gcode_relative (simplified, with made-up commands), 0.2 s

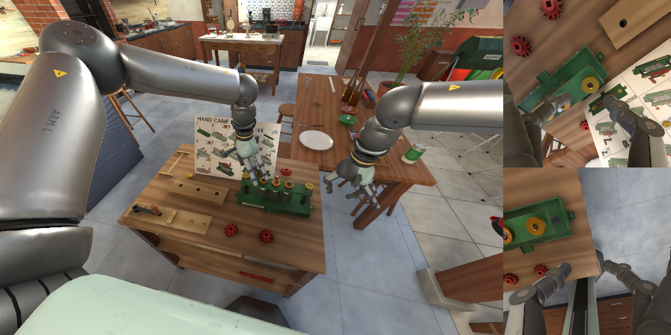R 513 -195 222, 0 0 -100, -16 -99 -1, 41, tips 0 -30 144, 23 102 129, 0 29 146, -23 103 129. L 575 137 204, 0 -2 -100, 69 72 -1, 42, tips 0 31 145, 23 -101 131, 0 -29 146, -23 -103 129. Base. Camera 135 17 676, 68 15 -72, 22 -98 0

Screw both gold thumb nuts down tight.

T1 G91 G1 X20.7 Y26.8 Z-2.2 A-0.1 B-0.2 C19.6 S41.4
